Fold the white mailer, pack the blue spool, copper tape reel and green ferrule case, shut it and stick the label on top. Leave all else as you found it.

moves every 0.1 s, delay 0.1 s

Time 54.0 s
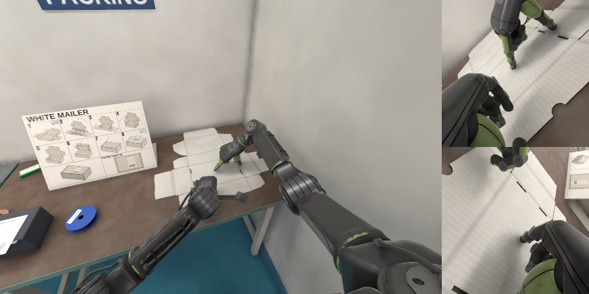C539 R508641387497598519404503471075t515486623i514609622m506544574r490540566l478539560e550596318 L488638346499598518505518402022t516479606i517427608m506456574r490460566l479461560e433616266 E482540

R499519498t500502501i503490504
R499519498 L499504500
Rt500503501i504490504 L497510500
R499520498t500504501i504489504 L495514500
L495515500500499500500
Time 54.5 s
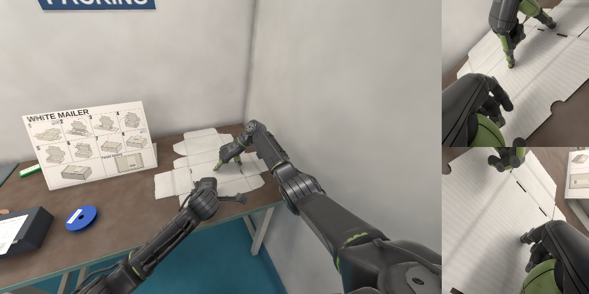C539 R508641387497598519404503471075t515485622i514608622m506544574r490540566l478539560e551596318 L488640346499598518505518402022t516479606i517427608m506456574r490460566l479461560e433617265 E482540

Rt499505501i504489504 L497512501
Rt500505502i505488505 L498506501
R499521499i505487505
Rt500506502i505486505 Lt501500501
hold
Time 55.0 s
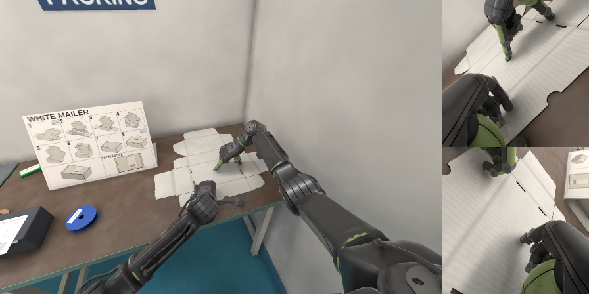C539 R508641387497598519404502472075t515486622i514608623m506544574r490540566l478539560e551596318 L487644345499598518506518402022t516479606i517427608m506456574r490460566l479461560e433618264 E482540

Ri505486505 L498503504
Rt500506502 L497501508t501501502
Rt500506502 L496500510
Ri505485505 L496500509
Rt500507502
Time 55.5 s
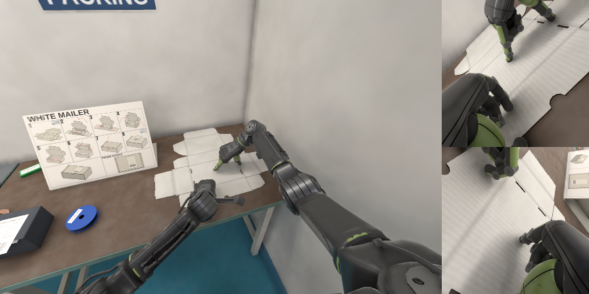C539 R508641387497598520404502472074t515487623i515607623m506544574r490540566l478539560e551596318 L487643347499598518506518402022t517479607i517427608m506456574r490460566l479461560e433617265 E482540

hold
R501522498i505485505
Ri505484505 Lt499498499
hold
L497502505
Ri505484505 L497502507t499497499
Rt501505502 L496501508t498497499
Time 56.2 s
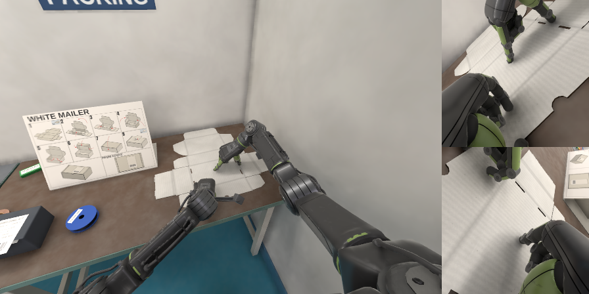C539 R507641387497598520404502472072t514488623i515607623m506544574r490540566l478539560e551596318 L487643348499598518506518402024t517481607i517427608m506456574r490460566l479461560e433617265 E482540

Ri505484505 L496500508t498496499
Rt502505501i505484505 L496498508501501500500t498495498
R502523499 L496496508502501500500t498494498
Ri505483505 L496493508503501500500t498493497
L496490509504502500500t497491497
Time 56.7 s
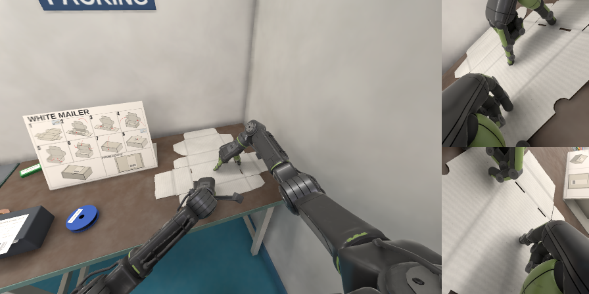C539 R507641387496598520404502472072t514488623i515606623m506544574r490540566l478539560e550596319 L486642349499598519505519402027t518483608i517427608m506456574r490460566l479461560e432617266 E482540

L495488510506503500500t497490496
L495486512509503501500t497489495
Rt503505501i506483505 L494485514510503501500t497488495e489497501
Rt502504501 L495484515511503500500t498488494e488497501
R503524497 L497487511511504499500t500501501
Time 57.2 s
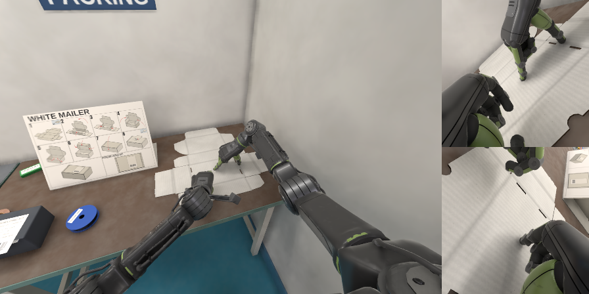C539 R507641387497598520404502472071t516488623i514606623m506544574r490540566l478539560e551596318 L485635353500595532500532405017t515474604i517427608m506456574r490460566l479461560e429616265 E482540

R503524496t501503500i507483504 L496488511512505499500t501505503
R503523496 L495491512511505500500t502506503
L495493514509504500500
Rt501503501i507482505 L495495517504504499500
Rt501504501 L495496520497505500500t500501500
